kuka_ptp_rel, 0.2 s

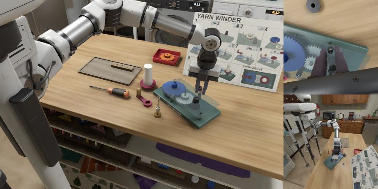R joints 5 102 110 79 74 73 -79, 687 -400 891, 0 0 -100, -1 -100 0, 17. Torso joints 664. Base. Camera -60 -451 1470, 71 29 -64, 37 -93 -1

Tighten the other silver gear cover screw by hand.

PTP_REL {A1 0.58, A2 1.53, A3 2.06, A4 0.34, A5 -1.57, A6 -1.60, A7 -25.76}
